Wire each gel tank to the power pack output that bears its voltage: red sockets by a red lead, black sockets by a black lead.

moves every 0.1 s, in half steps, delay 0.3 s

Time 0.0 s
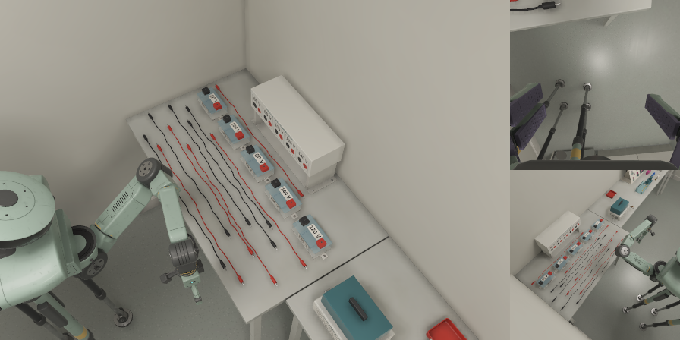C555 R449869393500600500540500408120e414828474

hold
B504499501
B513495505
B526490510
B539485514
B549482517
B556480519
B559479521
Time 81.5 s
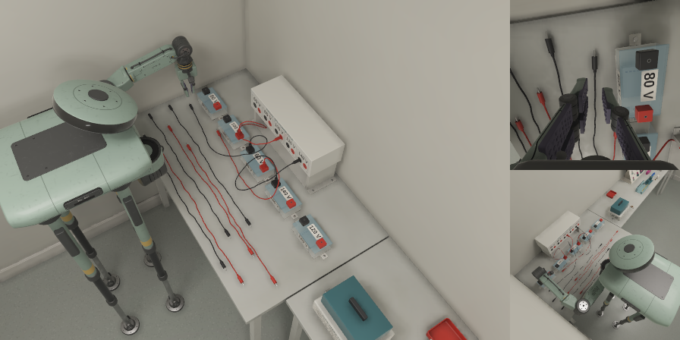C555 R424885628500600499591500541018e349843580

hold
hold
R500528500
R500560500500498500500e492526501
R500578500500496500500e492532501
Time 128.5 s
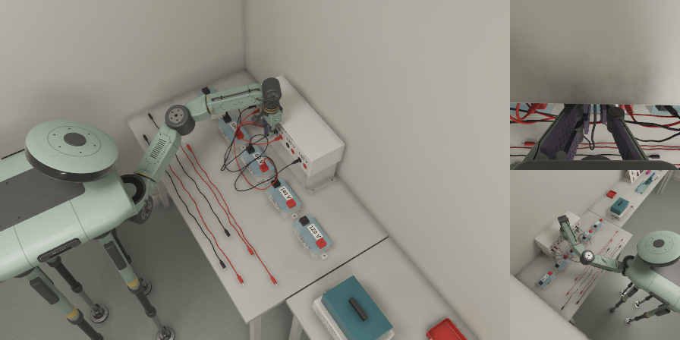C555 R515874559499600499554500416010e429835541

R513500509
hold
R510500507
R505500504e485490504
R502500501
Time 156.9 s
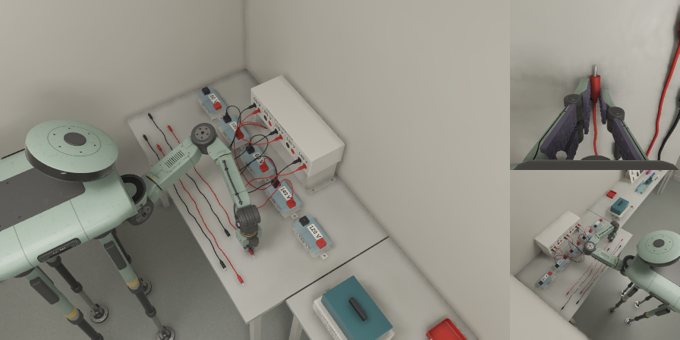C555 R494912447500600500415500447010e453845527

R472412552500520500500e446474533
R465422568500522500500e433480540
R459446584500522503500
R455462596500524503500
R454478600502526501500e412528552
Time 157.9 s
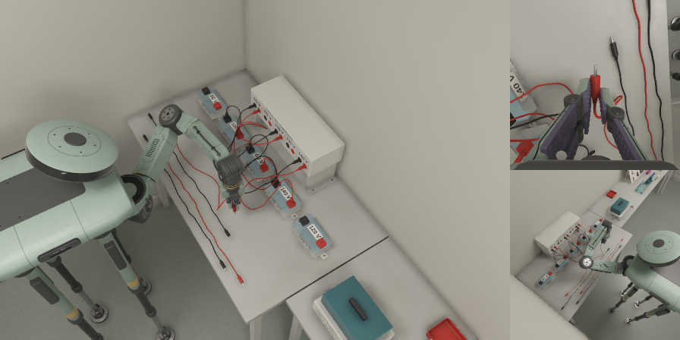C555 R478882480500600500403500477010e419840547

R453492602500528500500e393496501
R453492605500530500500e399494493
R453490605502530501500e410500491
R452490603502530501500e416492483
R452490603503530500500e424496482
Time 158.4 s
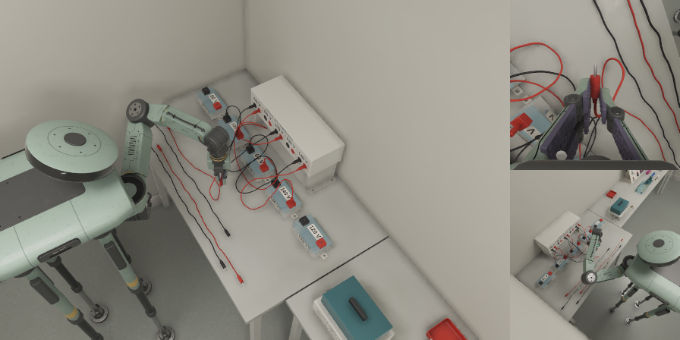C555 R465879508500600500400500502010e388839551

R454490600508528499500e430486477
R458490595525524493500e428486473
R462490589539520487500e427496471
R465492581547518483500e422514471
R466492584549518481500e419528468
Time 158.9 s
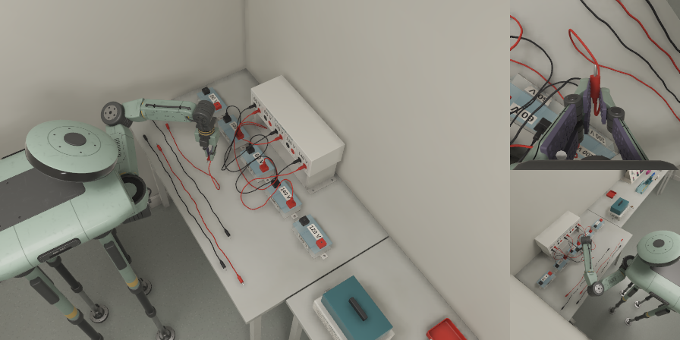C555 R453877536501600501404501529010e365837547

R467490582547518480500e412546465
R465488586547516477500e411560460
R465490586544516473500e411578452
R465490586544518473500e416592446
R468490588544518473500e428604445
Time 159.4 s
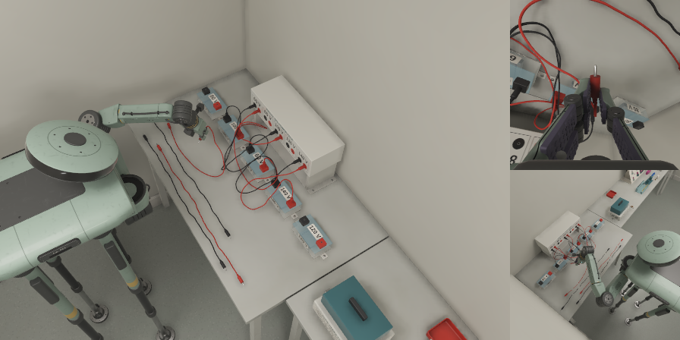C555 R443874559520590538411500546010e344843539

R474492590543516472500
R490496595541516468500
R507500599539518467500
R531506597539518467500
R550512594539516464500
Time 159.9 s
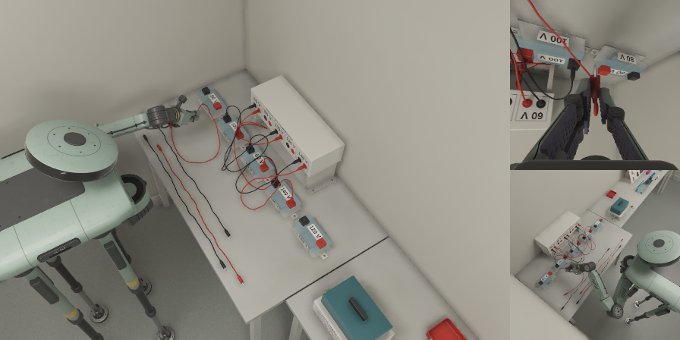C555 R435871583547561564419500559010e324867526

R566524590537516463500e550596509
R570534581533516465500e545560516
R556546556524512473500e537540514
R538554536515508483500e530536507
R521552518507504490500e519528501
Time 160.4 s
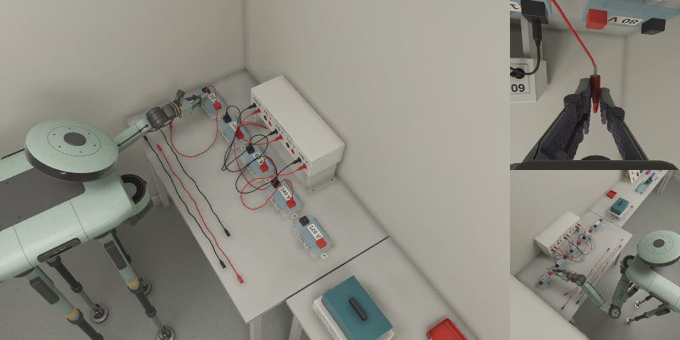C555 R444873609570518569430501571010e329896523

R508542506
R503524500
hold
hold
hold
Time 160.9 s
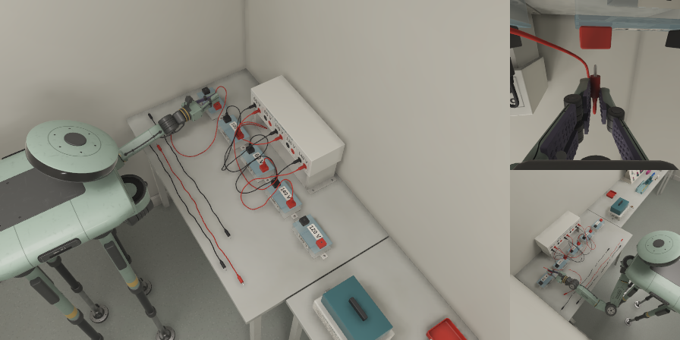C555 R452885618576498565435501576010e335905524

R503506500499500502500
R503510500
R501512498
R501510498
R500510500
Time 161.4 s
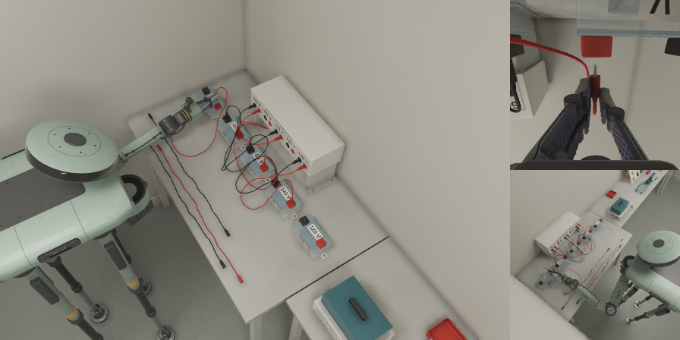C555 R453887618576499565435501576010e335905524

R500512500
R500514500
R500516500
R500524500
R502534501
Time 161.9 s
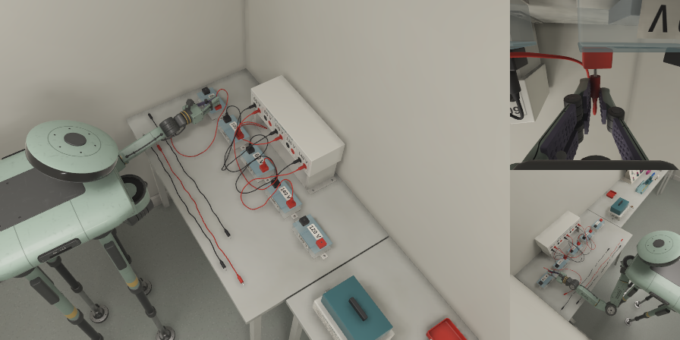C555 R453890618576499565435501576010e336907524

R502536501
R502538501
hold
hold
R502522501
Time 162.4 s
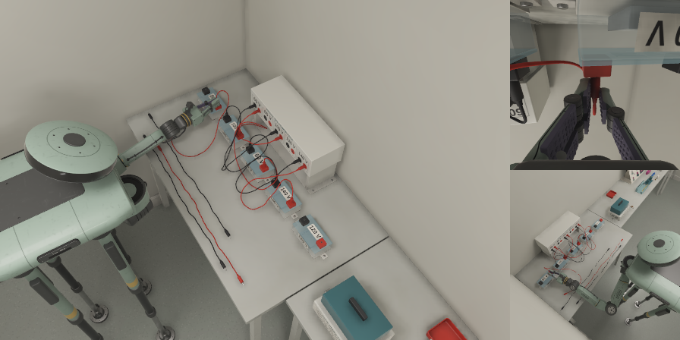C555 R453892618576496565435500576010e337910522

R502514501
R502508501
R502502501
hold
hold
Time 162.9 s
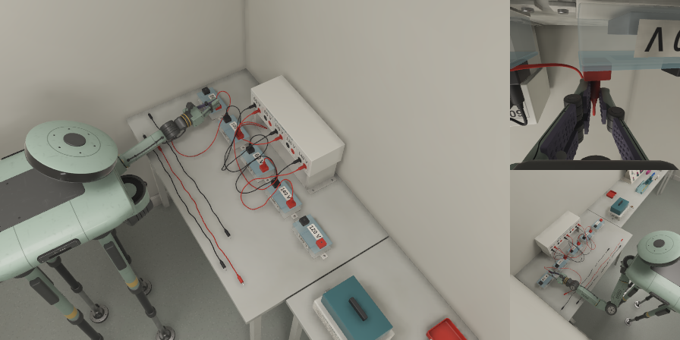C555 R453893618576497565435501576010e337910522

R500502500500500500510
R500502500500500500508
hold
hold
R495498496
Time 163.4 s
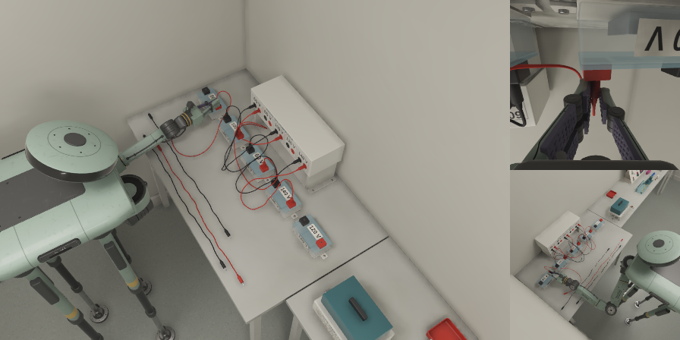C555 R453893618576499565435501576012e336908523

R475490480
R457478464498498503500
R459462465490488510500e472492474
R472454474480474517500e494488501
R483462485471460523500e508452543
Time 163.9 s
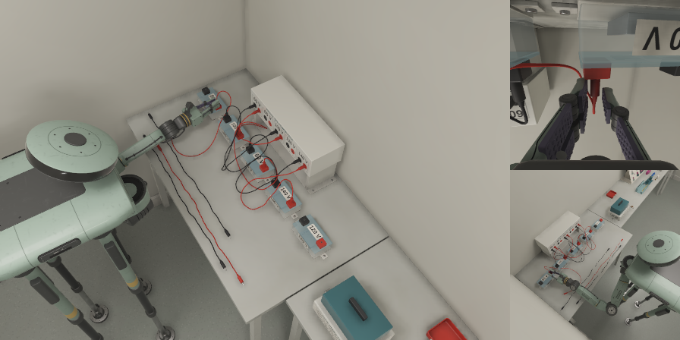C555 R451892616576499565435501576018e334908521

R488468496463450527500e528420580
R490470500458444527500
R491474499453444523500
R490474497450442518500
R489474495448442514500
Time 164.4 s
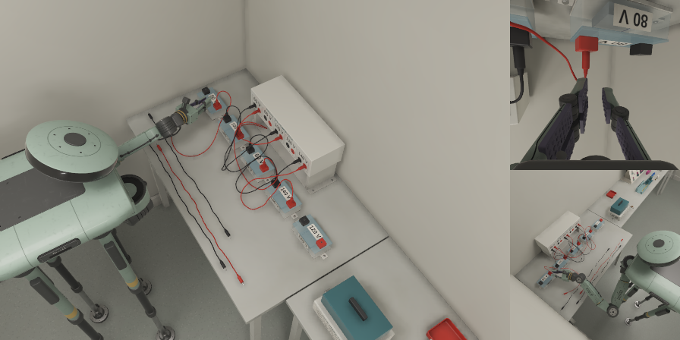C555 R443883610553526580416502555018e333897526

R486478492447444508500e597402561
R484480491446444503500
R483482490448442497500e557368520
R481488489447442491500e536352502
R475486490451444486500e529382491
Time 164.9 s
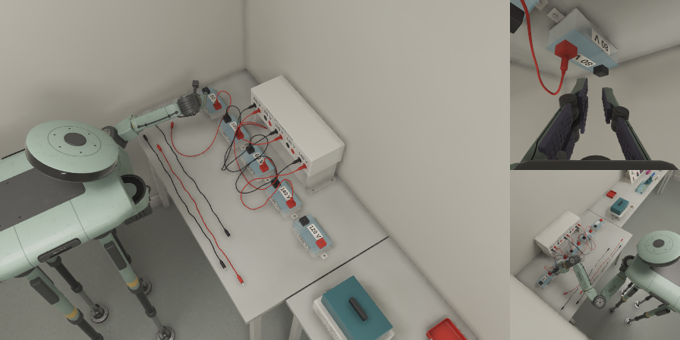C555 R439876609505568573400502506018e355871548

R478492489453446480500e525414489
R477494491454444474500e515438489
R480494490458444469500e506466492
R479496492467440471500e494490495
R476498492478436476500e481506496
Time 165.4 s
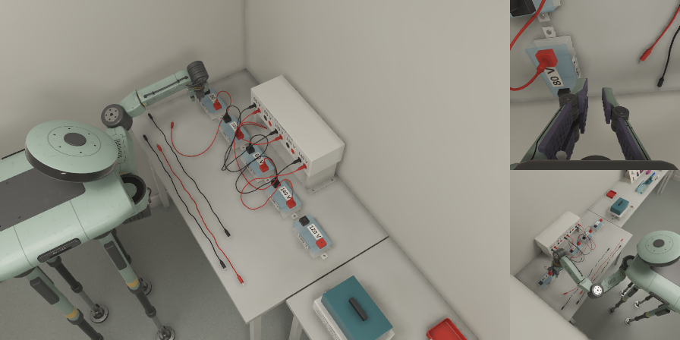C555 R434873607485594530411500454018e366841549

R471502492489432487500e473506493
R469502492496426495500e470502490
R469502492500424500500e469496488
R469504495500424500500e471494486
R468506494500422500500e471494486
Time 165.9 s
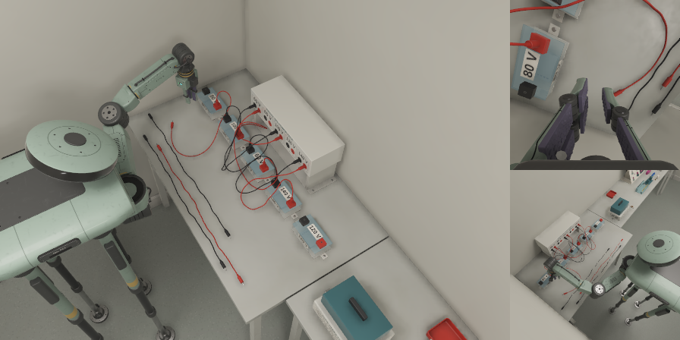C555 R427872605500600500451500413018e363838547

R469506492500424500500e472496487
R468506494500422500500e472492484
R468506494500422500500e475490484
R468508494499424502500e475492484
R466510492500424500500e471492482
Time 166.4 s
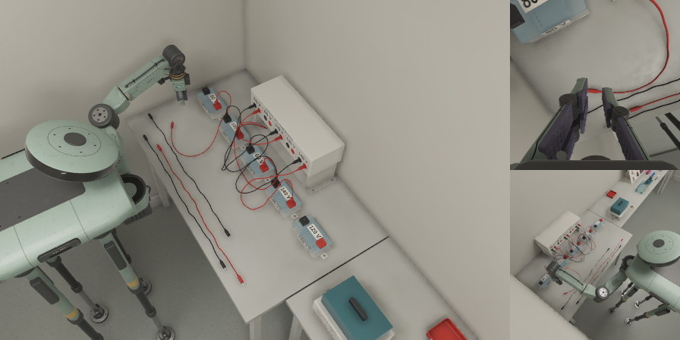C555 R419873603500600500520500402018e355837543

R466512492500422500500e471494482
R469516492498424499500e473498483
R470520493498422499500e474496481
R470526493500424500500e473508486
R476534495500434500500
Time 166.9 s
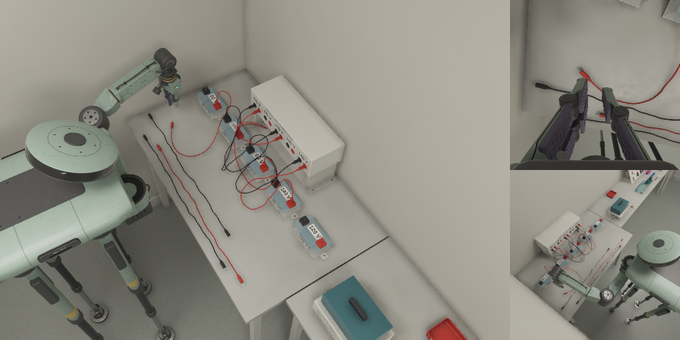C555 R410876601500600500579500439018e347835539

R482540497500446500500
R490544497499468502500
R496540499
R500526500
R500508500500500500500
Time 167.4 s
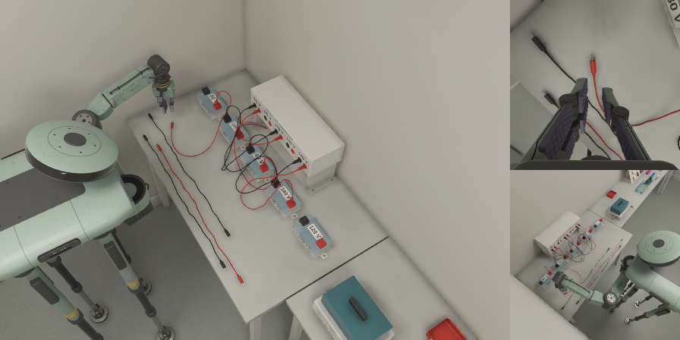C555 R403884600500600500600500499018e341837535

hold
hold
R500530500
R501560498501502498500e489528502
R503576500e489532502
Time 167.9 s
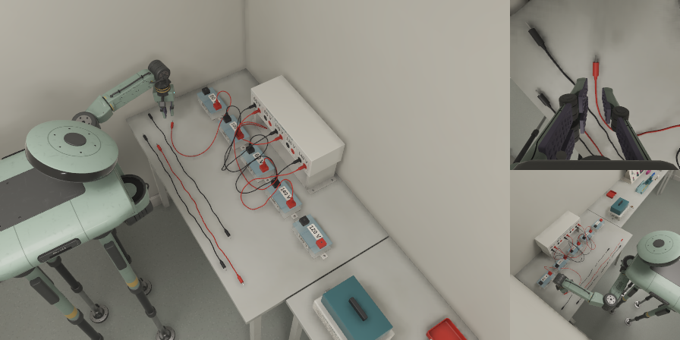C555 R402889599500600500600500504018e340840536

R501572498e492528501
R501560498
R500544500
R500530500
R498522499
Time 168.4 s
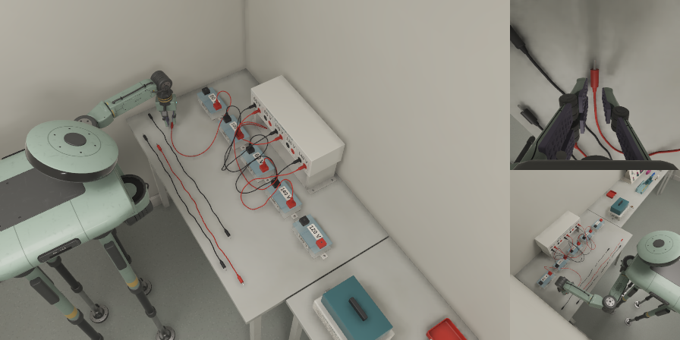C555 R403905599500600500600500503018e338846536

R498512499
hold
hold
R500498500500500500481
hold
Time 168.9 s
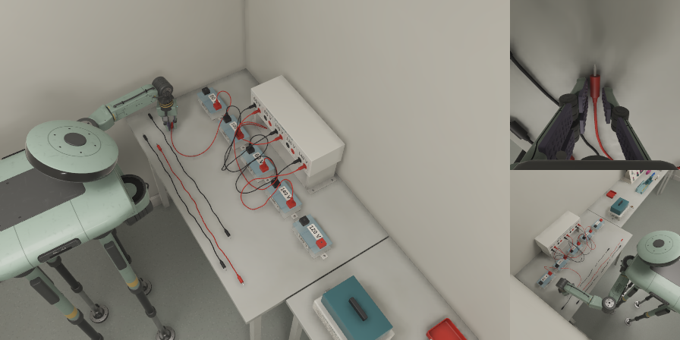C555 R403912599500600500600500503018e337850536

hold
hold
hold
hold
hold
hold
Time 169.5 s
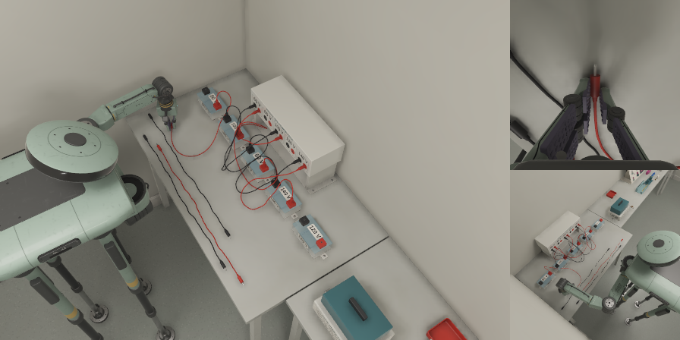C555 R403911599500600500600500503011e337850536

R501474491
R501446481500502500500
R502418470500508500500e493454482
R510408463498516499500e497450483
R526406457497520500500e507452490
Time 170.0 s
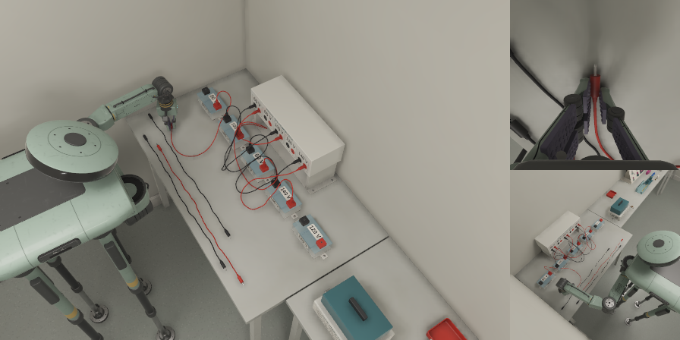C555 R403910599500600500600500503010e337849536

R543412455499524502500e517456497
R566428454499526502500e530464510
R580444455500526500500e541470518
R592456456498528499500e551476525
R598462458498530499500e559480528
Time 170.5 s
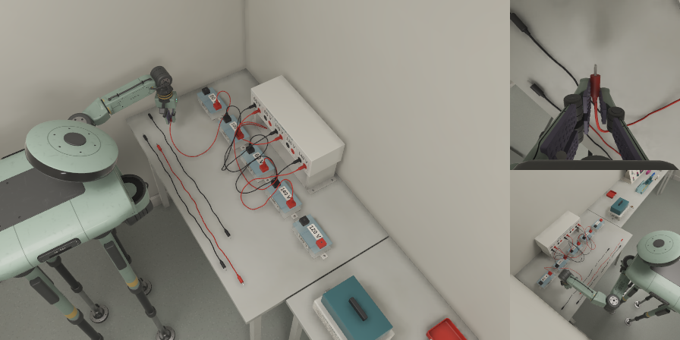C555 R408886588500600500599500488010e337837533

R598466458500530500500e565482530
R596466456500528500500e567482527
R599466456500530500500e573482526
R601466457498530499500e578482522
R597466459498528499500e580482519
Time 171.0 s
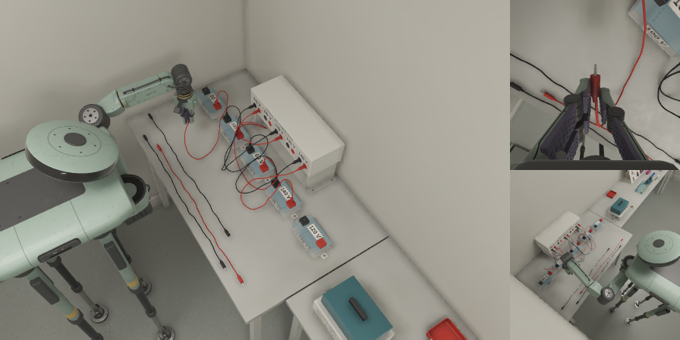C555 R432874576500600500593500463010e351830539

R599468459501528498500e584484517
R605474465501530498500e595488515
R605484475500528500500e599494510
R607494489500526500500e603502508
R609506503501526498500e605510505
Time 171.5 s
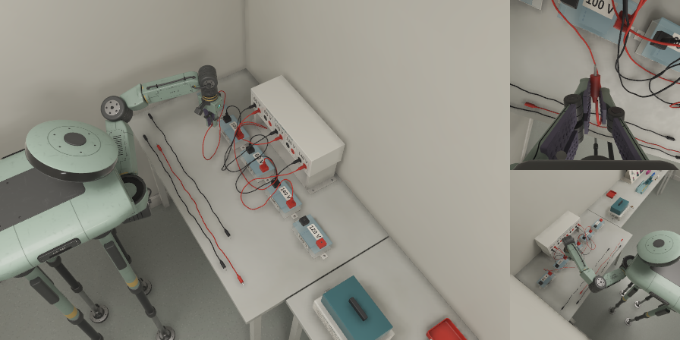C555 R459864564500600500579500439010e373825544

R608520515501524498500e606520501
R605530522501522498500e604526497
R586536525501516498500e585528495
R562540523502510497500e560526496
R539538521
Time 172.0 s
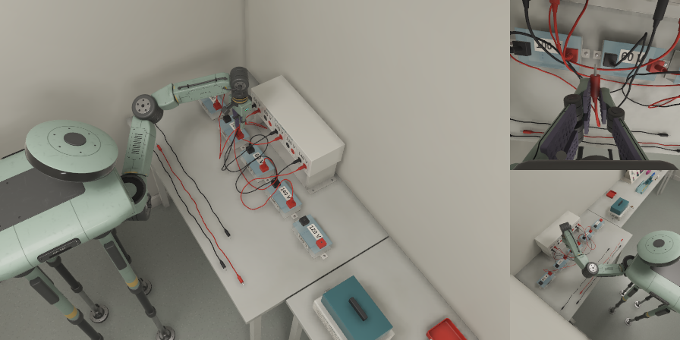C555 R488864561499600499561500421010e402826546

R525532516
R512518511
R502506504500500500500
hold
hold
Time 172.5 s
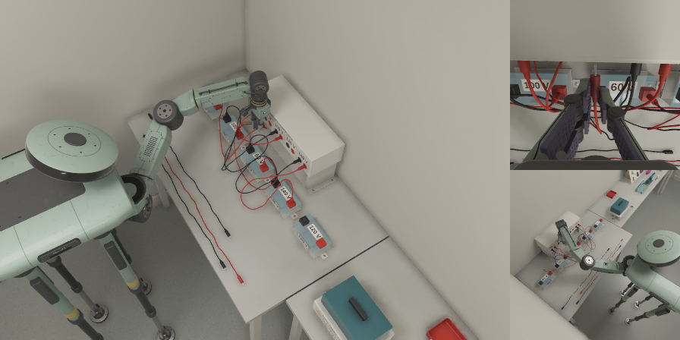C555 R503873566500600500554500416010e418833544

hold
hold
R503498502
R509498504500502500500
R511500505
R509500504502500501500
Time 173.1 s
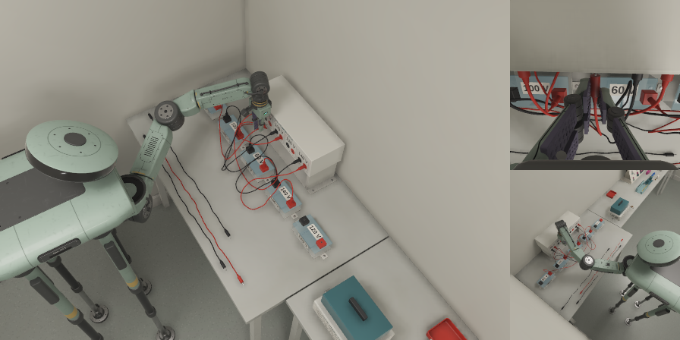C555 R504874567500600500554500416010e419833545

R508500506
R508500506
R510500507
R511500508
R517500510
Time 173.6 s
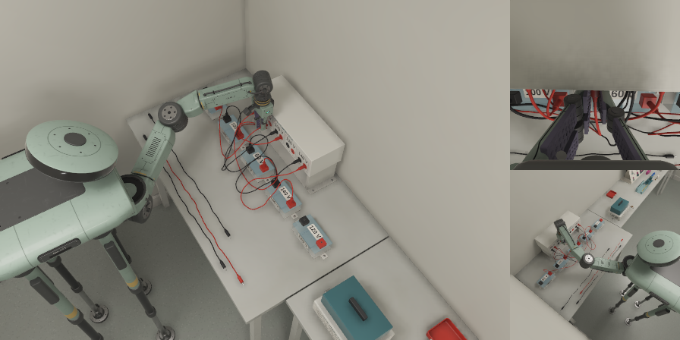C555 R506874568500600500554500416010e422834543

R521500513
R521500513
R521502513
hold
hold
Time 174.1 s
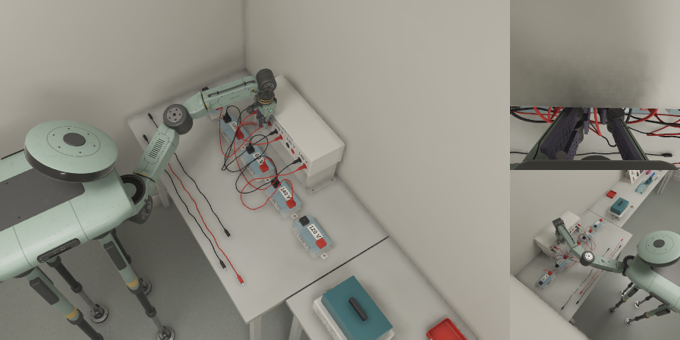C555 R509873570498600499554500416010e427835541

R510502507
R505500504
R502500501
R500500500
R498500499
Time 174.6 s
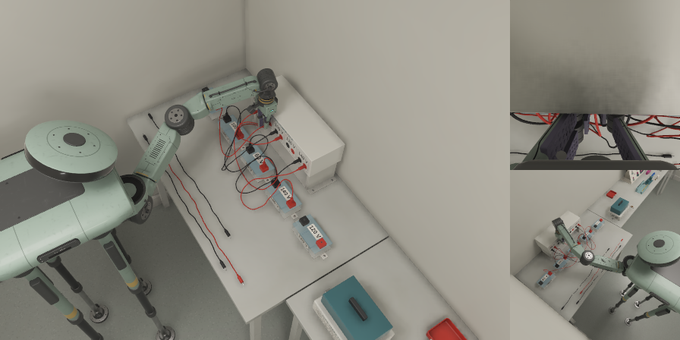C555 R509874570498600499554501416010e429835541

hold
hold
R500500500500500500510
R500500500500500500508
hold
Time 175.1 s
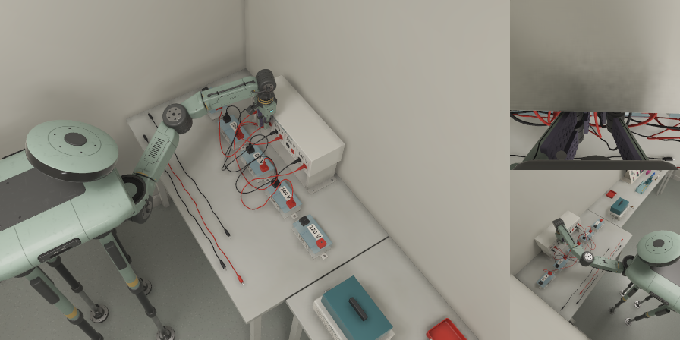C555 R509874570500600500554501416010e426835542

hold
R498494499
R496468499e501478491
R490440500e503466485
R466426505500494500500e484464491
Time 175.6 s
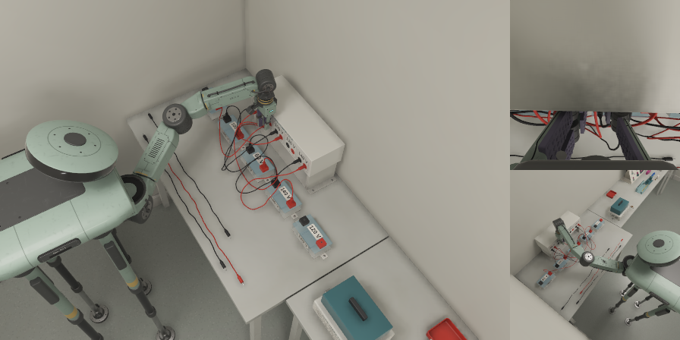C555 R509874570500600500554501416018e426835542

R442432515500488500500e457466501
R417456526500480500500e427474516
R403486528498474499500e405488525
R394508534499468502500e396496523
R394516534499466502500e398500517
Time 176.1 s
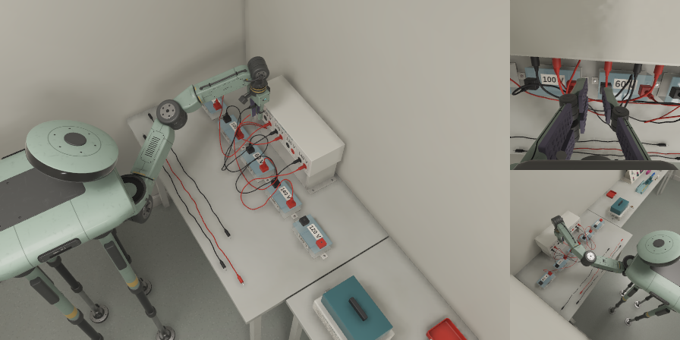C555 R500858572500600501559501419018e422827540

R399516533500466500500e405502512
R399516533498464499500e406502506
R399516533497464500500e414502499
R399518533499464502500e419502495
R399516533499464502500e420502491
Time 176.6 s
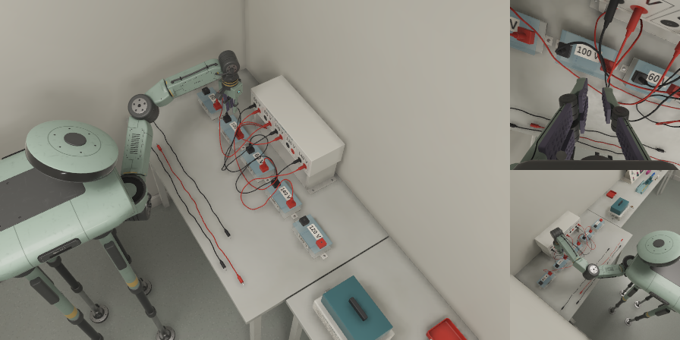C555 R472860581500600501580500441018e395825546

R399516533500462500500e422502488
R403514531500462500500e431506487
R403516531499462502500e435514487
R403514531499464502500e439516488
R402516532499464502500e441512482
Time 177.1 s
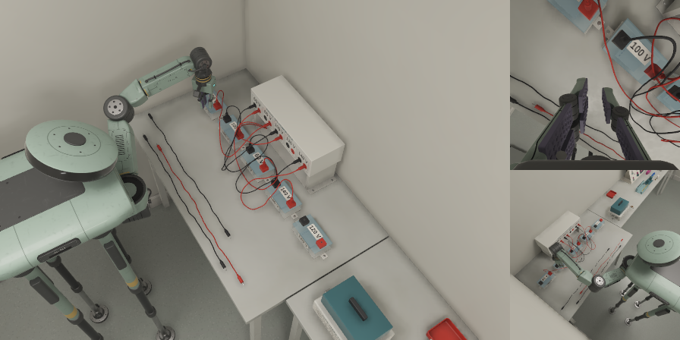C555 R445865590500600500596500472018e373826545

R400516531500464500500
R399516533500462500500
R399514533500462500500
R399516533499464502500e458502477
R398516532500466503500
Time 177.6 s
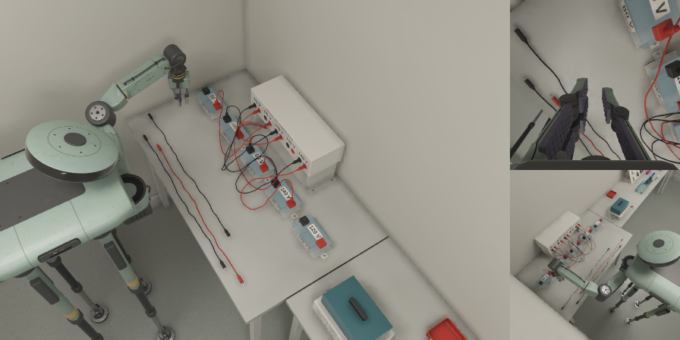C555 R419869599500600500600500506018e356829540

R396516533502466501500
R399526533500468500500
R406534530500470500500
R425550525502474501500e474520491
R451560516502482501500e479522495
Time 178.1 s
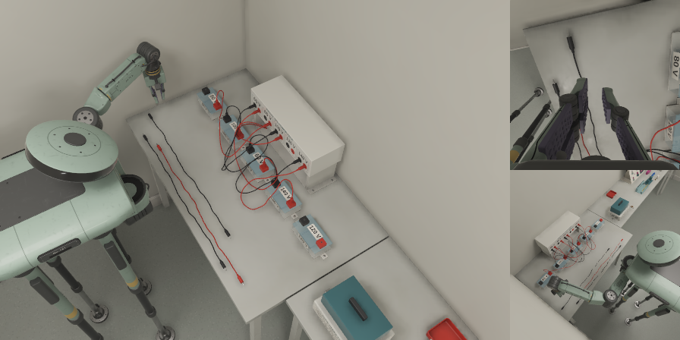C555 R391873608500600500592500538018e344832535

R474558508500490500500e484524498
R490548503500496500500
R500526500
hold
hold
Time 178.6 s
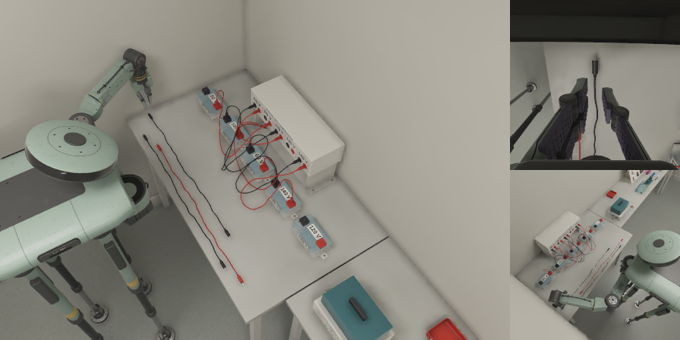C555 R377887613501600500584500554018e337838533

hold
R500528500
R501560498
R500578500e490532503
R503572500
R501558498
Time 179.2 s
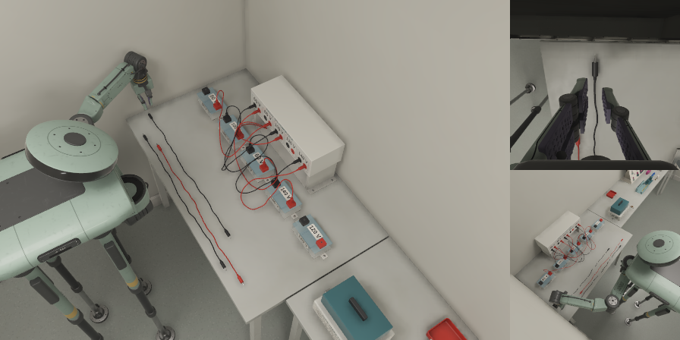C555 R377891613500600500584500554018e336841533

R501546498
R500530500
R500520500
R500510500
R500504500
